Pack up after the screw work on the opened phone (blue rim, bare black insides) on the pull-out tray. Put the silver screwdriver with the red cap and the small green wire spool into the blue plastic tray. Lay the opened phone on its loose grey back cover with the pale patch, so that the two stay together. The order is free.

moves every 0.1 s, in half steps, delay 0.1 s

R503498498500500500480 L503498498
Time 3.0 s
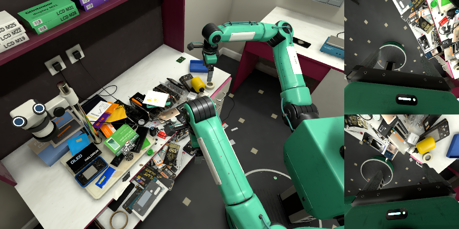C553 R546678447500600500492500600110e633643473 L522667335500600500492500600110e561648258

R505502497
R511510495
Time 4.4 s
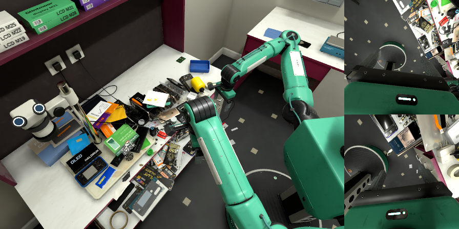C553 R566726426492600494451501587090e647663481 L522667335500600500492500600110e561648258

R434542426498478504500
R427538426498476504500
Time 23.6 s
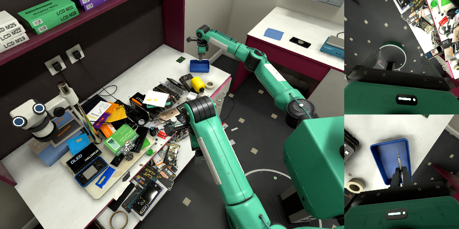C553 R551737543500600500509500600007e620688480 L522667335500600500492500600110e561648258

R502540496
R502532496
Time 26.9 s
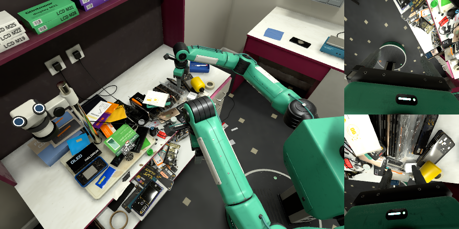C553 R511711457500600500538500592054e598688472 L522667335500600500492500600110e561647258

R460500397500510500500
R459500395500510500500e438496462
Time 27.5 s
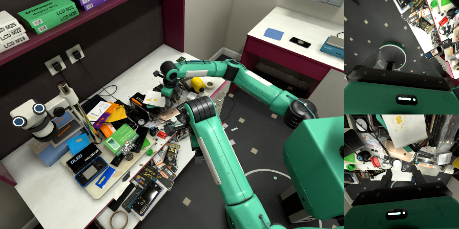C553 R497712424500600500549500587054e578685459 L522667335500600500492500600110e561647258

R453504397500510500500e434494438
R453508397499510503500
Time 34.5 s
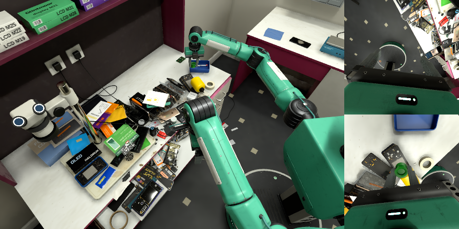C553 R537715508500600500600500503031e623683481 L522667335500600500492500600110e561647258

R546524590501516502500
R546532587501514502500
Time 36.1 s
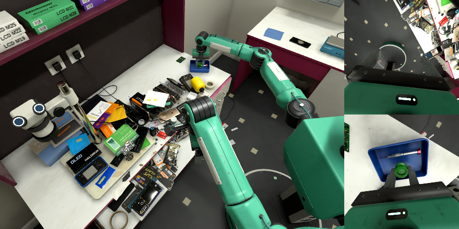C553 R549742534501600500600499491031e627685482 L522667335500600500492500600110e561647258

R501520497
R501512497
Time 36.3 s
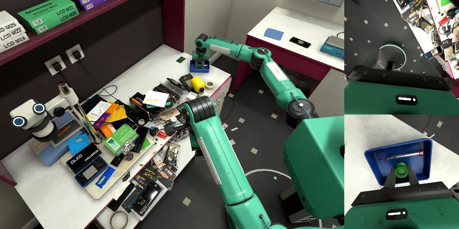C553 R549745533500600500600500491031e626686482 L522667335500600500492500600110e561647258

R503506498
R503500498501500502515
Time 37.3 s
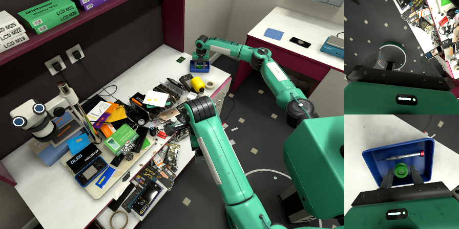C553 R549745533500600500600500491046e627685482 L522667335500600500492500600110e561647258

R504442495
R509422489
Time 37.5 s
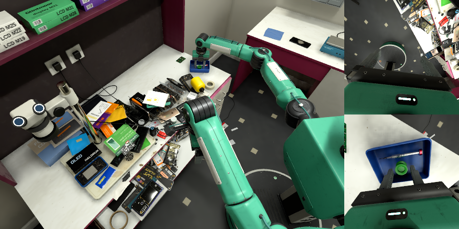C553 R549740533500600500600500491046e628685482 L522667335500600500492500600110e561647258

R514408478500500500540
R522416471500500500540
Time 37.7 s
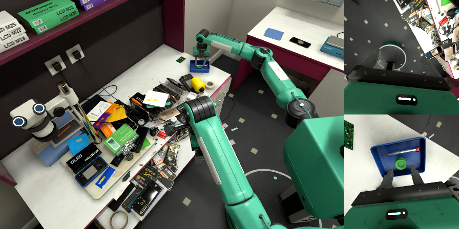C553 R550731532500600500600500491046e630683482 L522667335500600500492500600110e561647258

R524436467499500498540
R520460472499500498534
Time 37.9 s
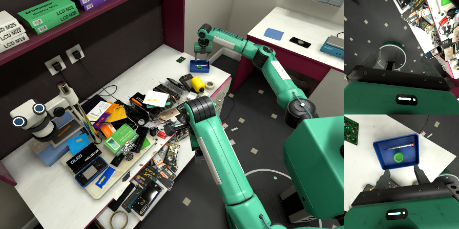C553 R552722529500600500600500491087e633682482 L522667335500600500492500600110e561647258

R514478481
R507490488
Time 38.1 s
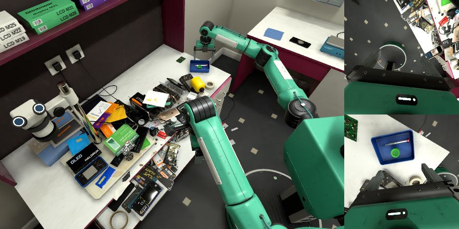C553 R554719526500600500600500491110e635682483 L522667335500600500492500600110e561647258

hold
hold
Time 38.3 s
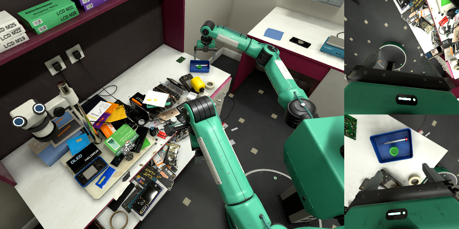C553 R554718525500600500600500491110e635682483 L522667335500600500492500600110e561647258

hold
hold
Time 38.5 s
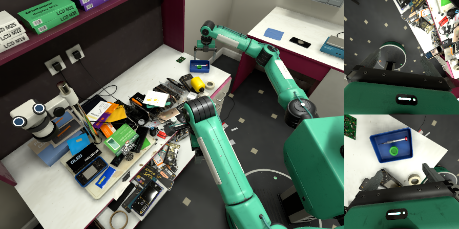C553 R554718525500600500600500491110e635682483 L522667335500600500492500600110e561647258

hold
hold
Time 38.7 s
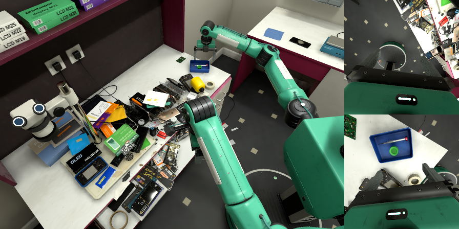C553 R554718525500600500600500491110e635682483 L522667335500600500492500600110e561647258

hold
hold
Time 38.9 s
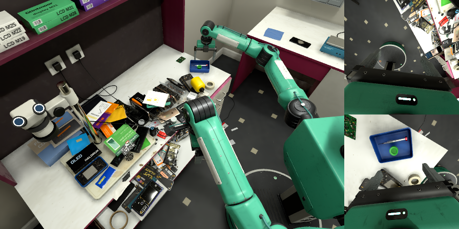C553 R554718525500600500600500491110e635682483 L522667335500600500492500600110e561647258

hold
hold
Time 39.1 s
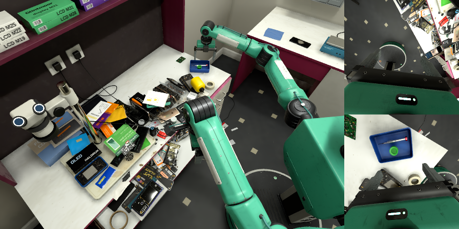C553 R554718525500600500600500491110e635682483 L522667335500600500492500600110e561647258

done
